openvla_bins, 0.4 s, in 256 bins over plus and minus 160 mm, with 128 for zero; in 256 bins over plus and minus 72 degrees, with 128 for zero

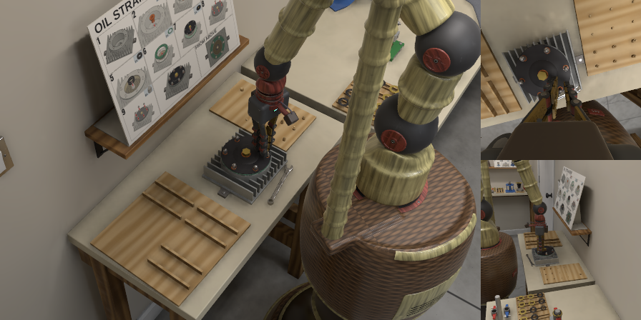R 62 -37 1651, -3 64 76, 75 -49 44, 13. Camera 1329, 3 -64 -77

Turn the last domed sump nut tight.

141 142 117 128 128 128 28
